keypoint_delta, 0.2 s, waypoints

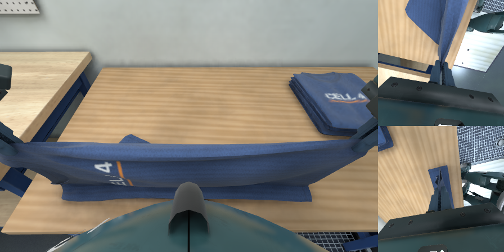R 303 250 184, 0 100 6, 0 6 -100, 4. L -315 251 179, 0 100 7, 0 7 -100, 7. Base. Head 0 48. Camera 1281, 0 74 67, 100 0 0

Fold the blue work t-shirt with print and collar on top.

R500500500500500495500499504 L500500500500499504500500495 B500500500
